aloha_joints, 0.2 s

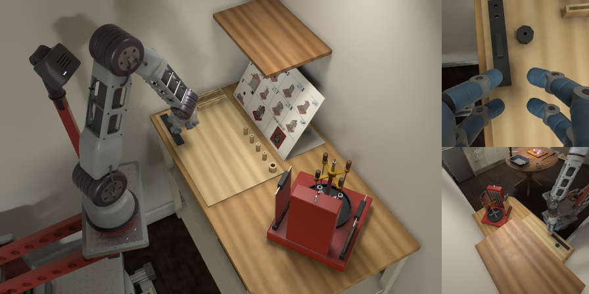R joints -34 18 138 -110 -26 138, 575 317 131, -5 47 -88, 98 18 4, 25, tips 18 -21 147, 18 20 146, -18 20 146, -18 -20 147. Torso joints 391. Base. Camera 535 -900 1421, 9 64 -77, 98 -20 -5
[-0.590, 0.320, 2.410, -1.914, -0.458, 2.405, 0.20, 0.018, -0.021, 0.147, 0.018, 0.020, 0.146, -0.018, 0.020, 0.146, -0.018, -0.020, 0.147, 0.391, 0.000, 0.000, 0.000]

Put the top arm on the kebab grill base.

[-0.743, 0.373, 2.331, -2.020, -0.414, 2.617, 0.20, 0.018, -0.020, 0.146, 0.018, 0.020, 0.146, -0.018, 0.020, 0.146, -0.018, -0.020, 0.147, 0.391, 0.000, 0.000, 0.000]
